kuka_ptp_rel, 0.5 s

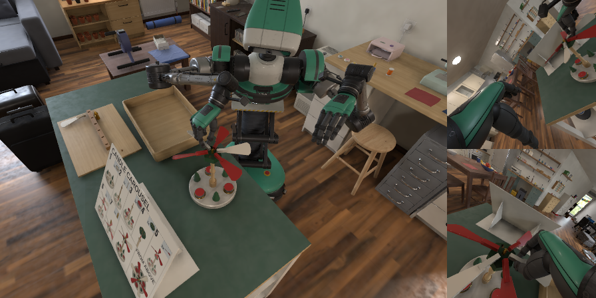R joints 120 54 -82 118 58 -109 102, 544 -233 230, 24 -1 -97, 65 -74 17, 0, tips 16 35 124, 16 55 125, 7 45 62, -10 43 56, -22 42 51. L joints 78 38 -20 114 63 -90 1, 556 149 310, 42 -6 -90, -65 67 -35, 96, tips 15 12 123, 21 -106 124, 4 -106 125, -13 -107 122, -28 -104 102. Torso joints 153. Base. Camera 1109 -154 834, -67 -2 -74, -5 100 2

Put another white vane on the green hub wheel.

R: PTP_REL {A1 -1.92, A2 7.85, A3 2.51, A4 2.13, A5 1.16, A6 13.92, A7 -15.71}
L: PTP_REL {A1 -0.01, A2 -0.01, A3 0.00, A4 -0.05, A5 0.00, A6 0.02, A7 -0.04}
